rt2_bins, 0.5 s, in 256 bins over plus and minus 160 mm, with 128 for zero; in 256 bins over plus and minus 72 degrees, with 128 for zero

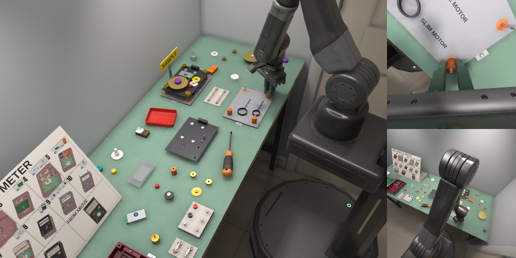R 350 -76 36, 0 0 -100, 91 -42 0, 17. Base. Camera -84 889 947, 45 -51 -73, -79 -61 -5

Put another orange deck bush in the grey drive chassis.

0 128 128 125 128 128 128 182 128 128 128
